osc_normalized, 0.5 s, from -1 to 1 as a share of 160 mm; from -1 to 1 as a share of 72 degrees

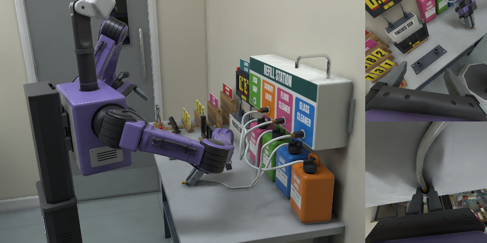R 385 -82 18, -60 18 -78, -28 -96 0, 18. L 355 378 229, 59 -46 -66, -79 -49 -37, 94. Base. Camera -217 -1312 716, 40 86 -31, 90 -44 -5

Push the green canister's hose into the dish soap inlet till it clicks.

[-0.182, 0.075, 0.194, -0.024, 0.001, 0.145, 1.00, 0.000, 0.000, 0.000, 0.000, 0.000, 0.000, -1.00, 0.000, 0.000, 0.000]
